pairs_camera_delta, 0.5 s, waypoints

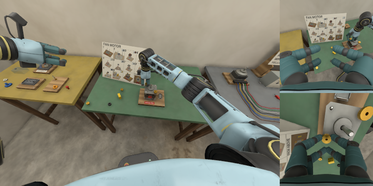R 36 -69 687, -1 61 79, 6 79 -61, 17, tips 19 -16 130, 19 17 131, -19 5 127, -19 -5 126. L -302 -152 375, 35 -24 90, 90 34 -26, 24, tips 19 20 109, 19 -20 109, -19 -20 109, -19 20 109. Base. Camera 1443, 0 -61 -79

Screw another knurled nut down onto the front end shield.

R: position x=+0 y=-5 z=+3 rotation rx=+0.1 ry=+12.1 rz=+15.6 grip=-14 thumb thumb_x=+0 thumb_y=+24 thumb_z=-12 index index_x=+0 index_y=-38 index_z=-24 middle middle_x=+0 middle_y=-23 middle_z=-16 ring ring_x=+0 ring_y=+23 ring_z=-16 | L: position x=+0 y=+0 z=+0 thumb thumb_x=+0 thumb_y=+0 thumb_z=+0 index index_x=+0 index_y=+0 index_z=+0 middle middle_x=+0 middle_y=+0 middle_z=+0 ring ring_x=+0 ring_y=+0 ring_z=+0 | base forward=+0 left=+0 turn_left=+0.0
